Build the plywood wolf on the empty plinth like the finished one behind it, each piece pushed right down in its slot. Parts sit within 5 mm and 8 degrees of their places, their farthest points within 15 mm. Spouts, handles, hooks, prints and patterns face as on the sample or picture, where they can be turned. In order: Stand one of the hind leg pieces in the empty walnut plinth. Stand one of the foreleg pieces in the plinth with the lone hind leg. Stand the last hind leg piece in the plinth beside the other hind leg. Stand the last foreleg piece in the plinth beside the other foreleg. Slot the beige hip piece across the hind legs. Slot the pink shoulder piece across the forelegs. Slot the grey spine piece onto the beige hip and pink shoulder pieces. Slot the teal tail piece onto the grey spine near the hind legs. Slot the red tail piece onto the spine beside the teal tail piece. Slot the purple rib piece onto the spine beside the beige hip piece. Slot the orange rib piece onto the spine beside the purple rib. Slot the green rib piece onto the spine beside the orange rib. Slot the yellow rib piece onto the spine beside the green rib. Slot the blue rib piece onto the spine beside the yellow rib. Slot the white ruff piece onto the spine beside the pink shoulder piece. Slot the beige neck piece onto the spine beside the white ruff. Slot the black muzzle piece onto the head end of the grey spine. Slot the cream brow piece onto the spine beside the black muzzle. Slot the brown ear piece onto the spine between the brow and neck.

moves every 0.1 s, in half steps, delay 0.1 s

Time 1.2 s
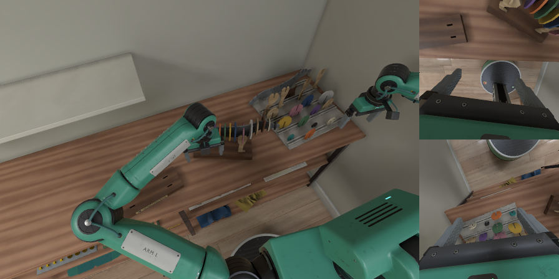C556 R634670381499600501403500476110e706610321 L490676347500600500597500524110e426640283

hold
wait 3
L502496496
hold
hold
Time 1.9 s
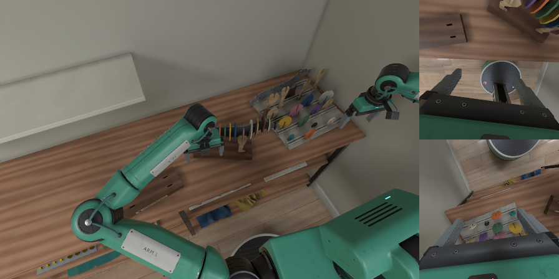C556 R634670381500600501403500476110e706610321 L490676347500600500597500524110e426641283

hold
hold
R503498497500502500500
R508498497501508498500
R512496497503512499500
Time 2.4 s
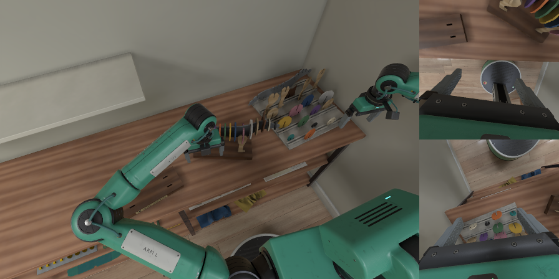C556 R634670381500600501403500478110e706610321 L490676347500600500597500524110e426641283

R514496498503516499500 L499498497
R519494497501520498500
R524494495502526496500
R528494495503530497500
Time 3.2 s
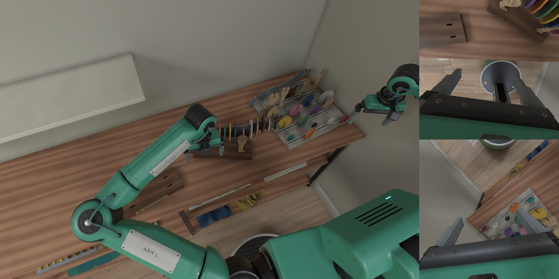C556 R645669380504600504402504519110e710609314 L490676347500600500597500524110e426641283

R546494490506552496500
R549496487506556496500
R550494485508558497500
R551494483509560500500
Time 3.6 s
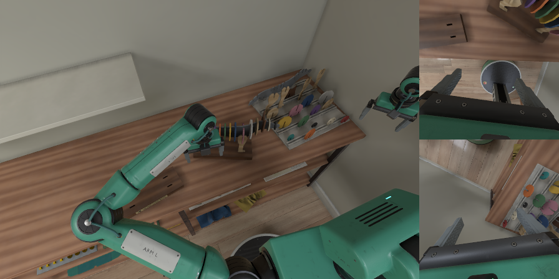C556 R655668378508600506417503556110e713609306 L490676347500600500597500524110e426641283

R554496482509564500500
R555498480509568500500
R553500479509570500500e516510463
R552502477508572501500e518518464
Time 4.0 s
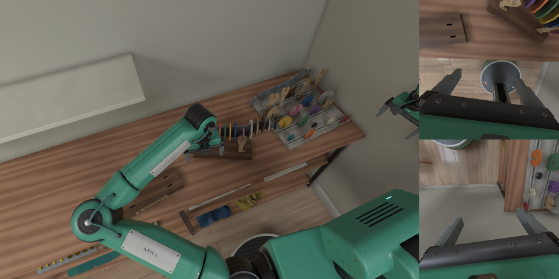C556 R667668374511599508454498589110e717611297 L490676347500600500597500524110e426641283

R552506475508574501500e517516462
R553508473510576502500e518518460
R551510472510576502500e520522461
R549512469509578504500e519526462
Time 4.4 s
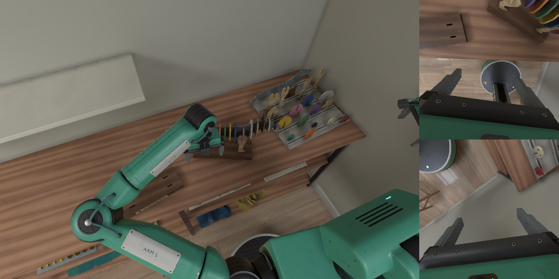C556 R679669369513599508509491599110e721615288 L490676347500600500597500524110e426641283

R546516470509580504500e519530462
R542518470508580506500e518532464
R539520471508580506500e518534469
R537522470508580506500e518536469
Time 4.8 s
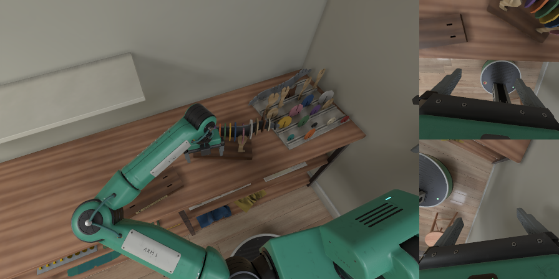C556 R689673363512599507564487576110e726622279 L490676347500600500597500524110e426641283

R533526471508578506500e517540472
R527528473507578505500e517542477
R522530475507578505500e517544481
R519532476506578507500e515544480
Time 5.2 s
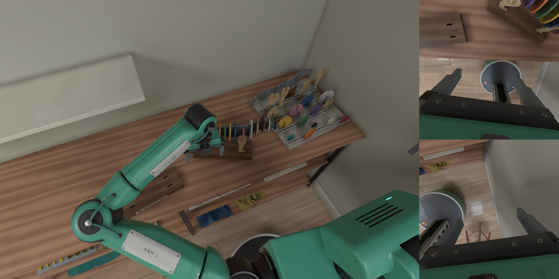C556 R696680358511599505596488525110e729631272 L490676347500600500597500524110e426641283

R515532476504574506500e514542484
R512530477504572506500e512544488
R508532482504572506500e513548490
R505532483502570505500e512546492
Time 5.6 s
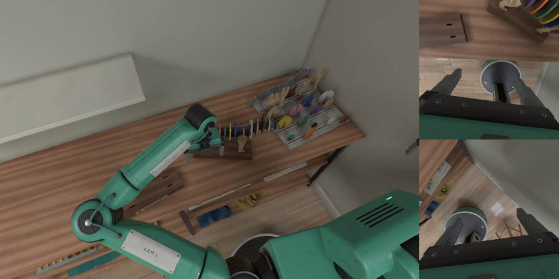C556 R699687353507600504595494470110e732640267 L490676347500600500597500524110e426641283

R502532486502566505500e510546498
R499530487503564503500e509546500
R497528488501562503500e508542501
R493526490500560504500e507538505
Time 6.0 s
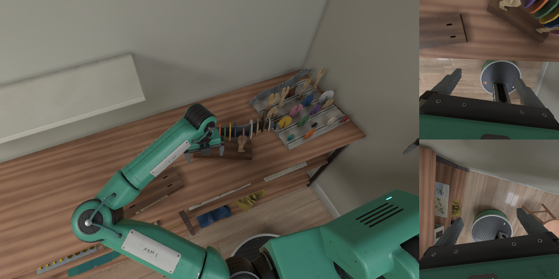C556 R699695351505600502569498427110e735650265 L490676347500600500597500524110e426641283

R491526492500556504500e507540505
R490524493501554503500e506538507
R492522494501552503500e503534508
R489522495499548502500e504532511
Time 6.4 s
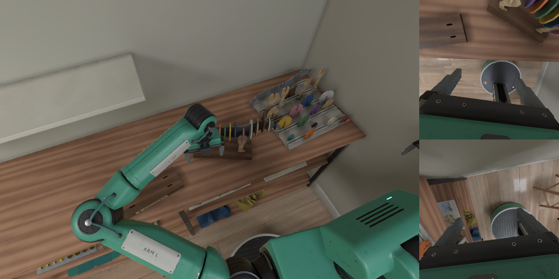C556 R698701349502600501532500405110e736659265 L490676347500600500597500524110e426641283

R489520495499546502500e502528510
R488516497499542502500e503524508
R488514497499538502500e503528512
R487512499500536500500e504524511
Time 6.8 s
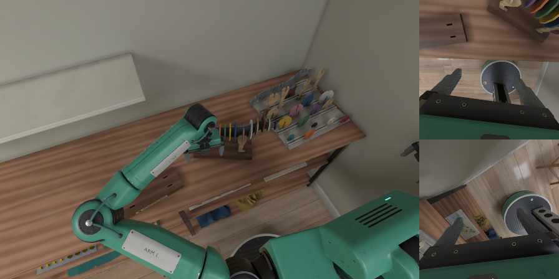C556 R696705349501600500499500400110e736665267 L490676347500600500597500524110e426641283

R490514498500534500500e502516510
R490512498500530500500e500518509 Le501504503
R491506500500524500500e501518512
R492506499500522500500e500514509
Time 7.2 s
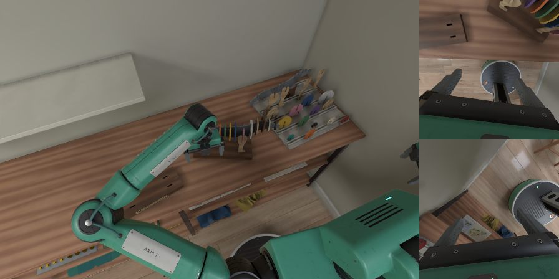C556 R693708349501600500475500403110e737670268 L490676347500600500597500524110e426641283

R493506497500518500500e500510504
R494504499500514500500e500508509
R496504498500512500500
R496502498500510500500
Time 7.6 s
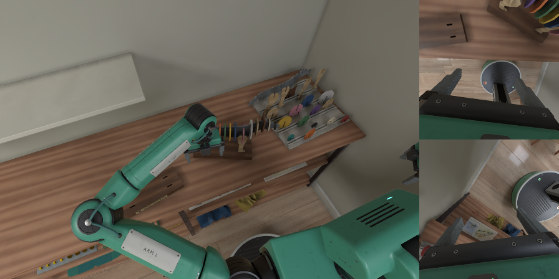C556 R692710349500600499463500407110e737672270 L490676347500600500597500524110e426641283

hold
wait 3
R499498497
R498496495
hold
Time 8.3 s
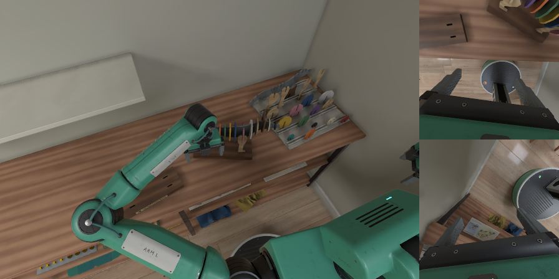C556 R692710349500600499460500408110e737672270 L490676347500600500597500524110e426641283

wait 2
R500496500 L499496497
R501484498e501492503 L499486497e500484500
R499468497e499474502 L499470497e500466500
R499454497e499456502 L499454497e500454500
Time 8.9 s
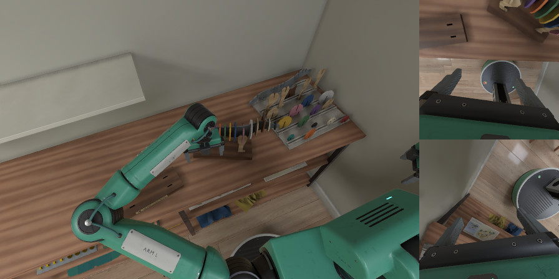C556 R692708349500600499460500408110e737672270 L490675347500600499597500524110e426640283

R499448497e501452503 L499448497e502452501
R499446497e500456504 L499446497e503454503
R499450497e500458504 L499452497e501458503
R498454499e501456503 L501456498e501458503
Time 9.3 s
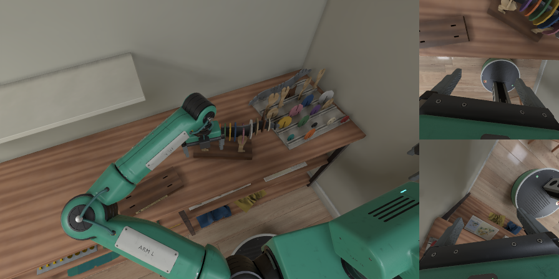C556 R692698349500600499460500408110e737663270 L490664347500600500597500524110e426630283

R499462497e500458500 L499464497e499462502
R501476498e501464498 L499476497e498468499
hold
R499498497
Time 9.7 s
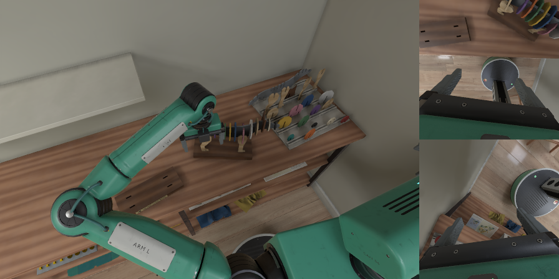C556 R692690349500600500460500408110e737654270 L490656347500600500597500524110e426621283

hold
hold
hold
B501500502
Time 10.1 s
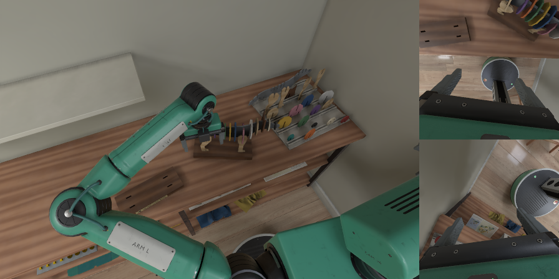C556 R692690349500600499460500408110e737653270 L490656347500600500597500524110e426621283

B503502510
B507504523
B511506536
B515508547
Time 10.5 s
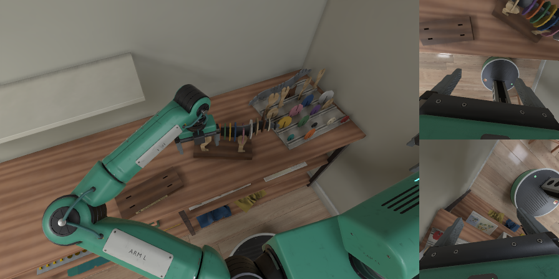C556 R686690356500600500464500407110e735653276 L484656344500600500596500529110e424621279

B518511556
B520512564
B521513570
B522514574
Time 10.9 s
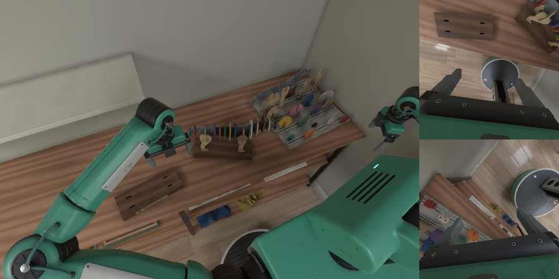C556 R657690380500600499482500402110e721653308 L461656332500600499589500546110e414621259

B522514575
B523514576
B522513573
B520513568
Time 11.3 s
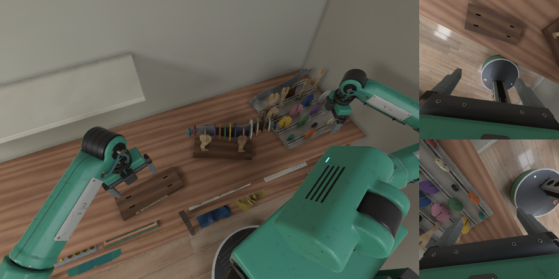C556 R617690401501600500504500400110e696653345 L436656311500600500576500564110e407621229

L502498496 B518511560
B516509550
B512507540
B509505529
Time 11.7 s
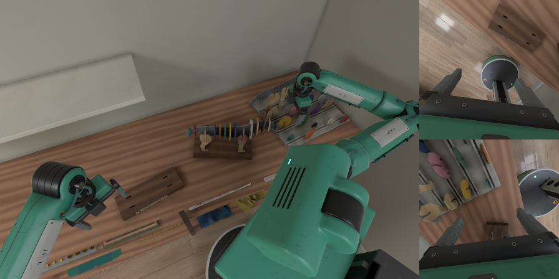C556 R583690411501600500521500402110e669653371 L421656291501600500564500577110e407621203

B505503516
hold
hold
hold
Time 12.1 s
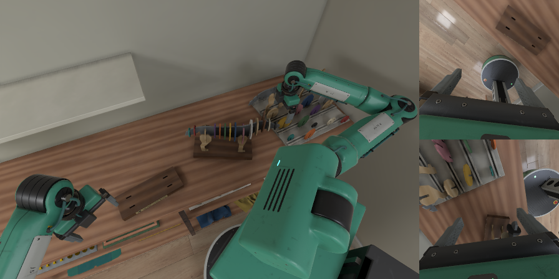C556 R575690412501600500525500403110e659653378 L418656285500600500561500579110e407621196

hold
hold
hold
hold
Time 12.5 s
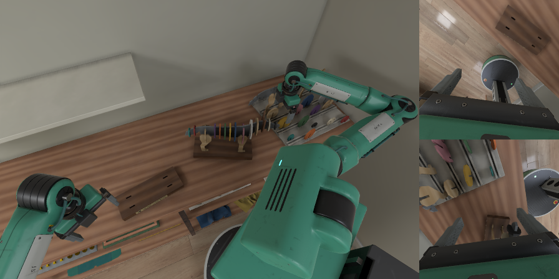C556 R575690412501600500525500403110e659653378 L418656286500600500561500579110e407621196

hold
R502488512
R501482531500502500460
R500488559500502500460
R501498583502500499460
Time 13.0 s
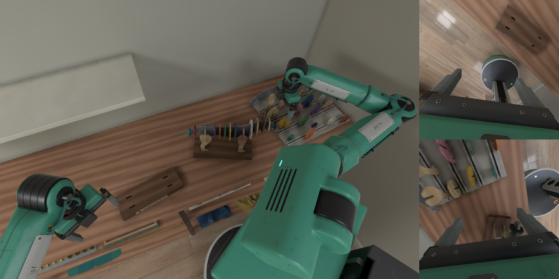C556 R575688416500600500525500403102e658653379 L418656285500600500561500579110e407621196

R501510597502498499460
R502518601502498499461
R499524600
R498530594501500502500
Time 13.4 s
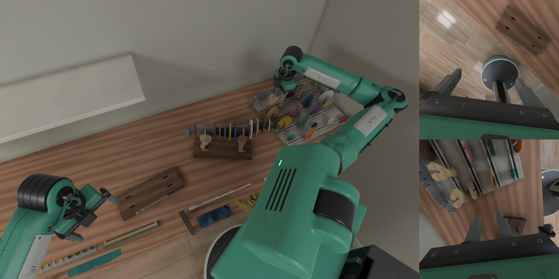C556 R575690436501600500525499403023e652650387 L418656286500600500561500579110e407621196

R497536583
R496540565
R499536537
R502530512
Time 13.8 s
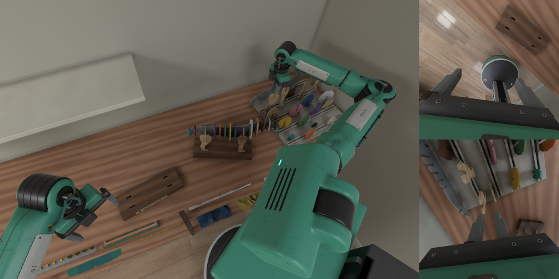C556 R574698454500600499525499403023e645649395 L418656286500600500561500579110e407621196

R502518499
R501504497502500499500
hold
hold
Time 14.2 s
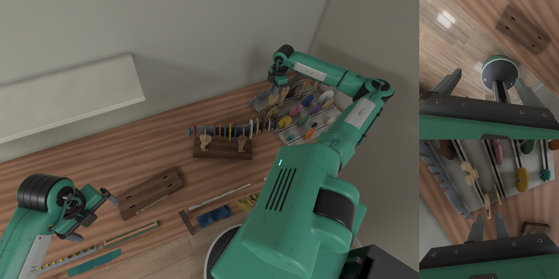C556 R574702456500600500525500403023e645649395 L418656286500600500561500579110e407621196

hold
hold
R498496496
hold
hold
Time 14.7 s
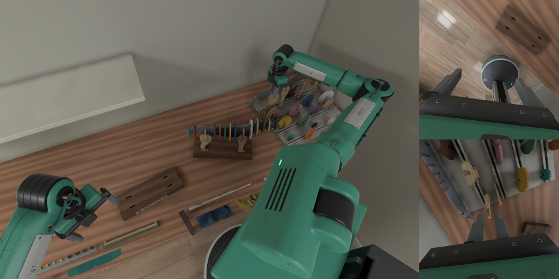C556 R574702456500600500525500403023e645649396 L418656286500600500561500579110e407621196

hold
R501512497501500502500e500506500
R501530497501502502500e500508500 Le498504501
R502542499
R502546499
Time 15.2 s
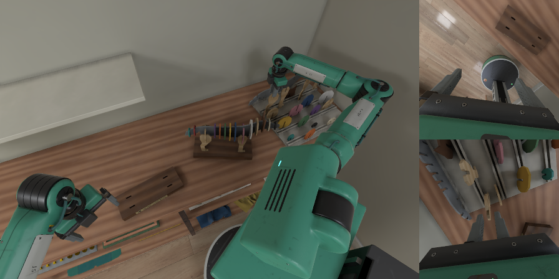C556 R574706456500600500525500403023e645650395 L418656286500600500561500579110e407621196

R503544496
R501530497
R501514497
hold
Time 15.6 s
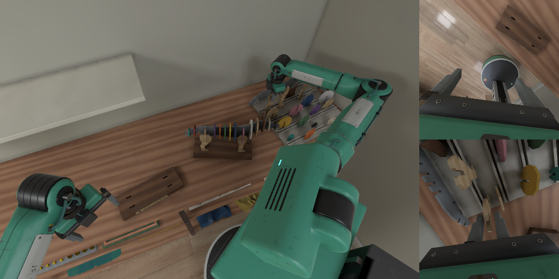C556 R574715457500600500525500403023e644649396 L418656286500600500561500579110e407621196

hold
R501496497503500501478
hold
R499498498500500500500
